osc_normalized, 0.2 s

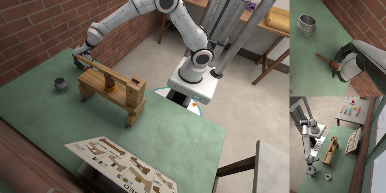R 357 -656 31, -3 8 -100, 34 -94 -9, 42, tips 22 36 176, 33 99 178, 9 99 177, -14 57 92, -30 56 83. Base. Camera 850 11 757, -56 -22 -80, -49 86 11

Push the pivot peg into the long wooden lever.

[0.001, 0.001, -0.051, 0.000, 0.000, 0.000, 0.42, 0.000, 0.001, 0.002, 0.000, 0.000, 0.000, 0.000, 0.003, 0.006, 0.003, 0.000, 0.011, -0.002, 0.000, 0.013, 0.000, 0.000, 0.000]
